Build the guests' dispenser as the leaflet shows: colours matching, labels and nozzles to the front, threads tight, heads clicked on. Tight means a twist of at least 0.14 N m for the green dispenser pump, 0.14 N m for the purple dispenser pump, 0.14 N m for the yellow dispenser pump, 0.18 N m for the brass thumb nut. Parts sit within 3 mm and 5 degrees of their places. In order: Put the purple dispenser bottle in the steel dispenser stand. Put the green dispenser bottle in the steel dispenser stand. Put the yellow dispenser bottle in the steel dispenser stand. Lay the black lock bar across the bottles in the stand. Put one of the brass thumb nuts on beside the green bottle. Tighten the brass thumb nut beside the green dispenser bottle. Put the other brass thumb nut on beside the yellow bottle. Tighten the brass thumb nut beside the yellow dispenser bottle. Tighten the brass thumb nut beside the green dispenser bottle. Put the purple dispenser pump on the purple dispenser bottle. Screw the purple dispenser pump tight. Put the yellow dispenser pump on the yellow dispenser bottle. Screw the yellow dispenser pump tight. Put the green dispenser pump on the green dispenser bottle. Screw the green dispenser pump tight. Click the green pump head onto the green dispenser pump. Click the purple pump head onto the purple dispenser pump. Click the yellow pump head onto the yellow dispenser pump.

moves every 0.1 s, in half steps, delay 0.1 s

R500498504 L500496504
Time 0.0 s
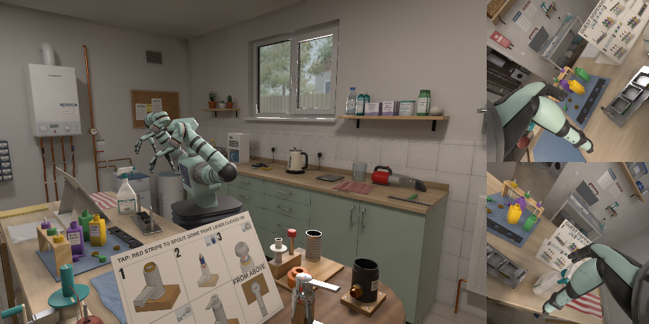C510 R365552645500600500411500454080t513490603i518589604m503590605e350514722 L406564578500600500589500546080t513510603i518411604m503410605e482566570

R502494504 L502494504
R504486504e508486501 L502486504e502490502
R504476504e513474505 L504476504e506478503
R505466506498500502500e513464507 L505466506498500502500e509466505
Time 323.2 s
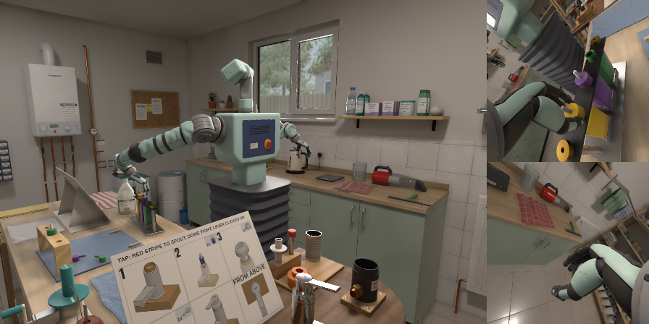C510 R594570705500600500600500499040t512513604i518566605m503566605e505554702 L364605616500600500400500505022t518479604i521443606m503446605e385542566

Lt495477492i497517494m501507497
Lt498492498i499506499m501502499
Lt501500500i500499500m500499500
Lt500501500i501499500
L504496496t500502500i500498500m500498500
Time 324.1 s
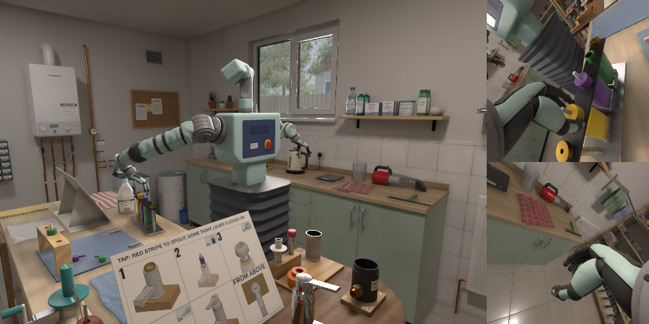C510 R594570705500600500600500499040t512513604i518566605m503566605e504554702 L364605615500600500400500505031t518483605i521439606m502442605e385542566

Lt496504500m501495500
Lt498500500
Li499499500
Lt499499500
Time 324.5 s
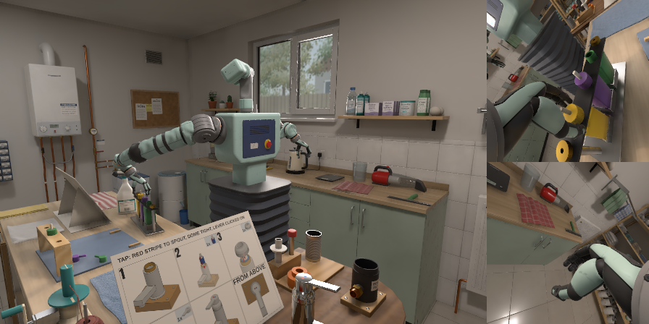C510 R594570705500600500600500499040t512513604i518566605m503566605e504554702 L364605615500600500400500505044t513489605i518432606m503432606e385542566

hold
L502492498
L502476500
L502458498500498500500
L497442486500482500500
L492434477500464500500
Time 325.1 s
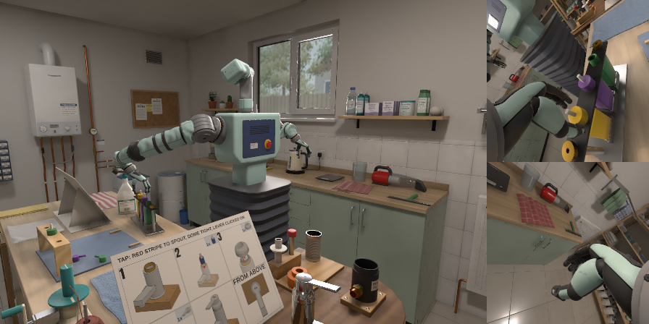C510 R594570705500600500600500499040t512513604i518566605m503566605e504554702 L364601615500600500400500504044t513489605i518432606m503432606e384540564

L489446465500448500500e491462433
L486464459500438500500
L484476457502436498500
L482480458502436498500
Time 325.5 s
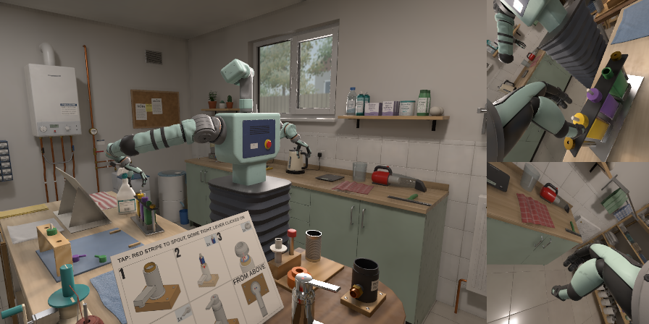C510 R594570705500600500600500499040t512513604i518566605m503566605e505554702 L362590609499600499405499468044t513489605i518432606m503432606e382532549

L482482460500436500500
L484484459500436500500
L486486459502436500500
L486488459502436500500
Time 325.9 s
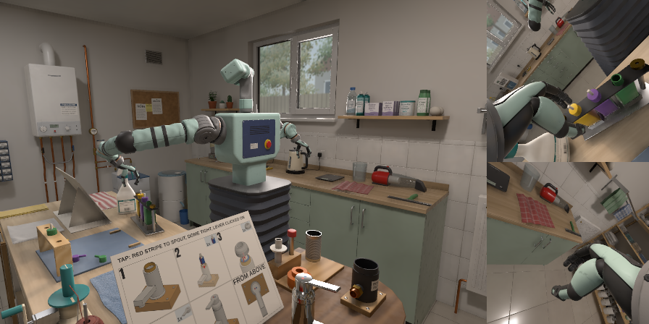C510 R594570705500600500600500499040t512513604i518566605m503566605e504554702 L357586600500600499432499427044t513489605i518432606m503432606e386527532

L486492459500438500500
L486496463500442500500
L489502473502454500500
L494508480500470500500
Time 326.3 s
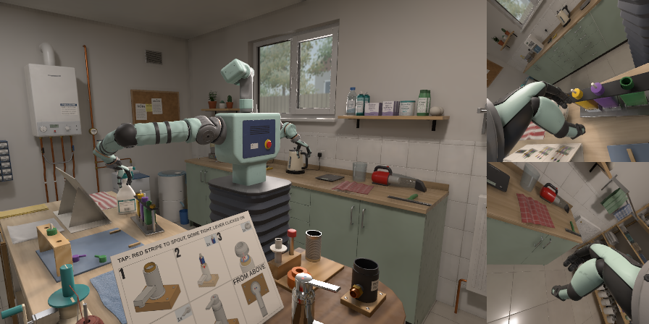C510 R594570704500600500600500499040t512513604i518566605m503566605e504554702 L354585591500600499474499404044t513489605i518432606m503432606e392519519

L497506490500486500500
hold
hold
hold
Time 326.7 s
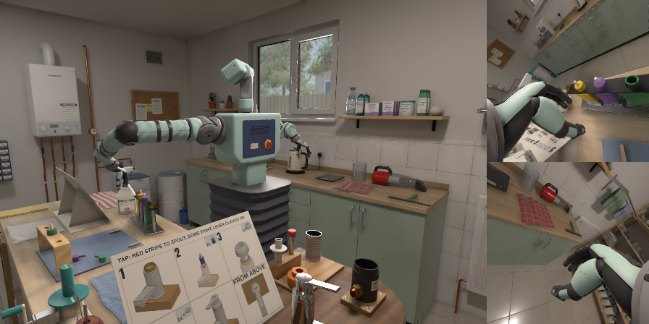C510 R594570705500600500600500499040t512513604i518566605m503566605e504554702 L352587588501600500487500401044t513489605i518432606m503432606e394517517

hold
hold
L504496498
L506496499
L504496500
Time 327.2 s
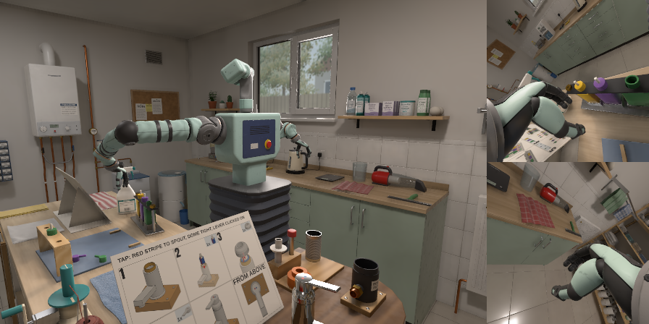C510 R594570705500600500600500499040t512513604i518566605m503566605e504554702 L352587588501600500487500401044t513489605i518432606m503432606e394517517

hold
hold
hold
Re500498500 L504496500e504510496
Le507532491
